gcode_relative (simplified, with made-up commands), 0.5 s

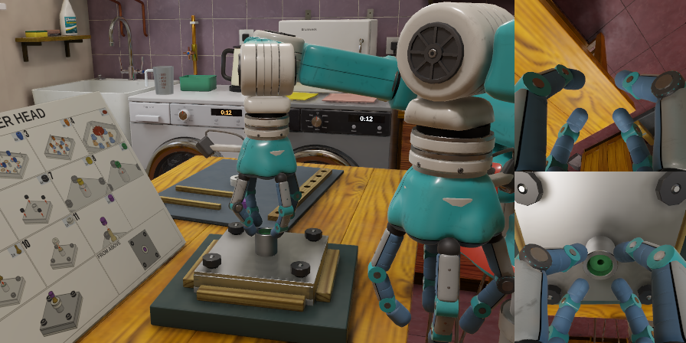R 445 -35 104, 1 0 -100, -94 -33 -1, 34, tips 0 -24 123, 24 0 123, 0 24 123, -24 0 123. L 380 302 144, 1 0 -100, -91 41 -1, 38, tips 0 26 123, 26 0 123, 0 -26 123, -26 0 123. Base. Camera 606 666 383, -20 -94 -27, -98 21 -1

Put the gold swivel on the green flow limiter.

T1 G91 G1 X-0.7 Y-0.3 Z27.4 A0.0 B0.0 C0.0 S34.1
T2 G91 G1 X0.0 Y0.0 Z0.0 A0.0 B0.0 C0.0 S38.9
